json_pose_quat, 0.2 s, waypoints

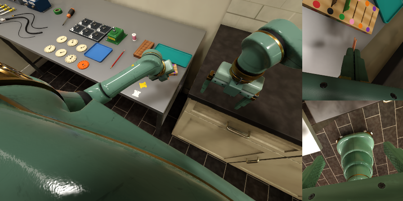R 405 -47 219, 0 0 -100, 0 -100 0, 110. L 493 197 83, 54 -10 -84, 58 -68 45, 0. Camera 91 35 606, 40 25 -88, 53 -85 0
{"right": {"position": [0.405, -0.047, 0.219], "rotation": [0.001, 1.000, 0.000, 0.000], "gripper": 0.110}, "left": {"position": [0.493, 0.197, 0.083], "rotation": [0.155, 0.885, 0.368, 0.239], "gripper": 0.000}}

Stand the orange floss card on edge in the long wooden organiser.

{"right": {"rotation": [0.000, 1.000, 0.000, 0.000]}, "left": {"position": [0.541, 0.208, 0.085], "rotation": [0.049, 0.923, 0.330, 0.192]}}
